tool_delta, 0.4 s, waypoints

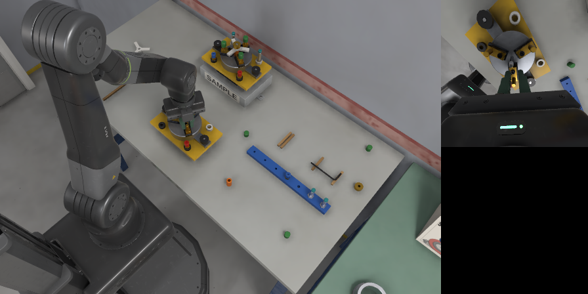R -117 955 625, -1 100 0, 96 1 28, 15. Base. Camera 1068, -1 87 49, 100 1 0

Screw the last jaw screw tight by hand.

R507492501499500500499 B500500500
